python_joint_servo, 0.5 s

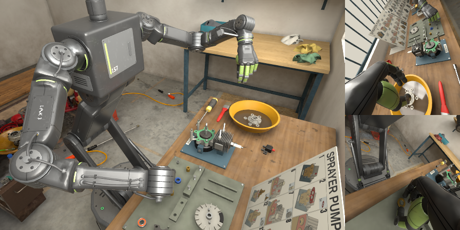R joints 47 51 -60 86 102 -85 -94, 398 -245 832, -1 -1 -100, -50 87 0, 12, tips 17 27 107, 17 66 108, 6 44 74, -10 40 66, -22 39 59. L joints 49 52 -25 95 87 -88 -33, 493 281 1032, 2 -1 -100, -48 87 -1, 26, tips 15 -26 124, 23 -67 125, 6 -67 125, -10 -40 66, -21 -39 60. Torso joints 450. Base. Camera 662 -599 1476, -40 69 -60, 87 49 -2
right.servo_j([0.826, 0.896, -1.053, 1.509, 1.784, -1.480, -1.641])
right.gripper.move(0.012)
right.move_thumb(0.017, 0.027, 0.107)
right.move_index(0.017, 0.066, 0.108)
right.move_middle(0.006, 0.044, 0.074)
right.move_ring(-0.010, 0.040, 0.066)
right.move_little(-0.022, 0.039, 0.059)
left.servo_j([0.852, 0.904, -0.437, 1.663, 1.522, -1.542, -0.577])
left.gripper.move(0.026)
left.move_thumb(0.015, -0.026, 0.124)
left.move_index(0.023, -0.067, 0.125)
left.move_middle(0.006, -0.067, 0.125)
left.move_ring(-0.010, -0.040, 0.066)
left.move_little(-0.021, -0.039, 0.060)
torso.move(0.450)
base.move(0.000, 0.000, 0.000)

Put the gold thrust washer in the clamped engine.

right.servo_j([0.826, 0.895, -1.053, 1.508, 1.784, -1.480, -1.641])
right.gripper.move(0.005)
right.move_thumb(0.018, 0.031, 0.106)
right.move_index(0.018, 0.058, 0.108)
right.move_little(-0.021, 0.039, 0.059)
left.move_thumb(0.015, -0.026, 0.125)
left.move_index(0.023, -0.068, 0.125)
left.move_middle(0.006, -0.068, 0.125)
left.move_ring(-0.010, -0.040, 0.065)
left.move_little(-0.021, -0.040, 0.060)
